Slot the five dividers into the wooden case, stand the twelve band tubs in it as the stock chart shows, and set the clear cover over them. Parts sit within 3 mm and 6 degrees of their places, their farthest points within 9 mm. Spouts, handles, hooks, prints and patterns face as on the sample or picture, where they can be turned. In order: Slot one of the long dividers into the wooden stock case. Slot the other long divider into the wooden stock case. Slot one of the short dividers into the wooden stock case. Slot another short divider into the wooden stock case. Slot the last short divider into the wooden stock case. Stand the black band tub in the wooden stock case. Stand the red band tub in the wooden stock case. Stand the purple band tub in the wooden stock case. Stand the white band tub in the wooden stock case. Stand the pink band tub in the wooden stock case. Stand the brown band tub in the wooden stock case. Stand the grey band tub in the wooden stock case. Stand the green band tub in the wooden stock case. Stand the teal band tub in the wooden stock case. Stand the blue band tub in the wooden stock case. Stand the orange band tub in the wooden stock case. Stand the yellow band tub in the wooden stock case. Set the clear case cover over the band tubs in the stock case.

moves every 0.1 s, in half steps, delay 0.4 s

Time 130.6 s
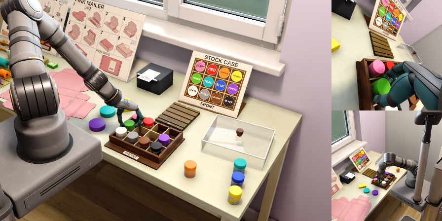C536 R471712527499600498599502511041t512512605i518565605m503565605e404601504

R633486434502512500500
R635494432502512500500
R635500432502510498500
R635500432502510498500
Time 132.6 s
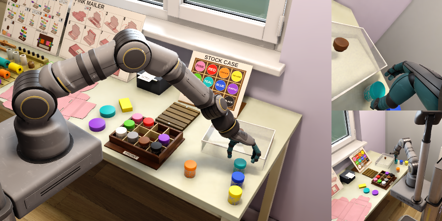C536 R564709480500600500599500485060t513503605i518575605m503575605e481611467

hold
R498500502
hold
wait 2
R500514498t500503500i499497500m500497500
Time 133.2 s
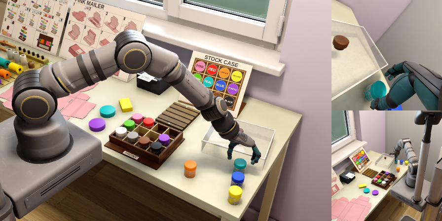C536 R564710480500600500599500485060t513503605i518575605m503575605e481611467

R500526496t500508500i499492500m500492500
R500528498t500512500i500488500m500488500
R500518498t500511500i500488500m500488500
Rt500511500i500488500m500488500
R498496500t500510500i500495500m500494500
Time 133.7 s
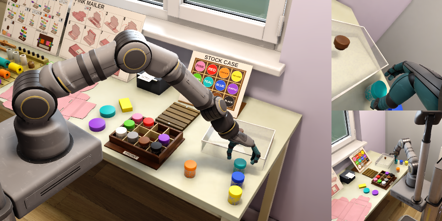C536 R564710480500600500599500485059t513503605i518575605m503575605e481611467

R498472502t500501499i500498499m501500499
R492444504t500507498i500496498m501499498e484456494
R472410512500496500500t501512497i500492498m501496498e468424494
R446394525500494500500t501513498e446402501
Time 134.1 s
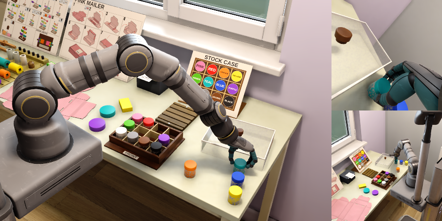C536 R564714480500600500599500485035t513514605i518562606m503561606e481614468

R413414545500490500500t501513498i499491499m500494499e428402523
R387448558500486500500t501513498e417418553
R379486562500486502500e413446577
R385506556500486502500e411474597
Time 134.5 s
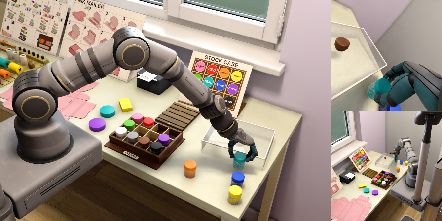C536 R562706481500600500599500486034t513515604i518561605m504561605e479607468

R391516552500488502500
R393510551500488502500
R391504554498486500500
R383500558498486500500
